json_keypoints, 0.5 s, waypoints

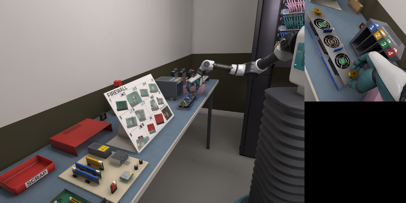R 491 -538 52, 0 0 -100, 97 23 0, 29, tips 17 25 124, 24 68 125, 7 70 126, -10 41 57, -22 40 52. Base. Camera 563 857 479, 18 -92 -34, -98 -16 -6
{"arm": {"points": [491.2, -537.4, 171.7, 466.9, -543.1, 51.8, 514.4, -532.1, 51.6], "thumb": [17.1, 25.2, 124.2], "index": [23.8, 68.3, 124.9], "middle": [6.6, 69.6, 125.7], "ring": [-9.8, 41.1, 56.9], "little": [-22.2, 40.5, 52.2]}, "base": [0.0, 0.0, 0.000]}

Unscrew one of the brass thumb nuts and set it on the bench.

{"arm": {"points": [490.4, -535.7, 172.0, 468.7, -519.3, 52.1, 511.3, -552.5, 52.0], "thumb": [16.1, 22.2, 124.2], "index": [23.9, 71.1, 124.8], "middle": [6.5, 71.9, 125.6], "ring": [-9.7, 40.1, 64.8], "little": [-20.6, 37.9, 57.6]}, "base": [0.0, 0.1, 0.000]}
